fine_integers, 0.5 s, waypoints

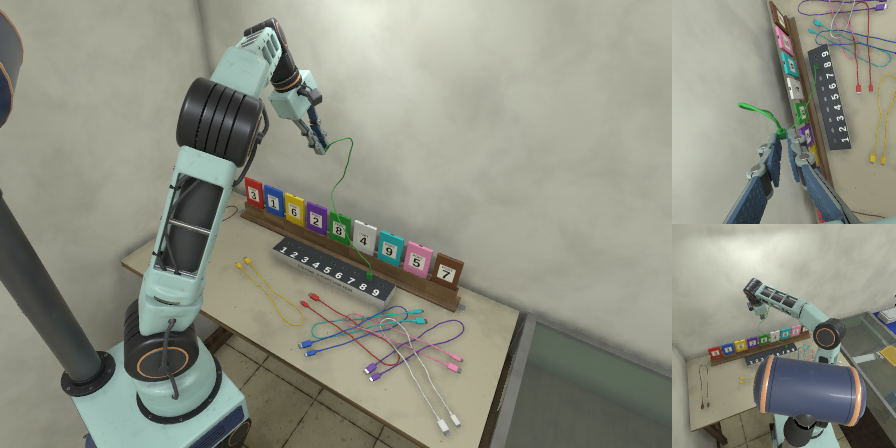R 557 177 412, 42 -11 -90, -89 -24 -39, 11. Base. Camera -60 -457 865, 57 53 -62, 70 -72 3
55670,17722,41178,-22541,18158,-6110,1075,0,0,0

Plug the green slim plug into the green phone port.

58847,17327,40678,-25403,13346,-6931,0,-33,-18,-2
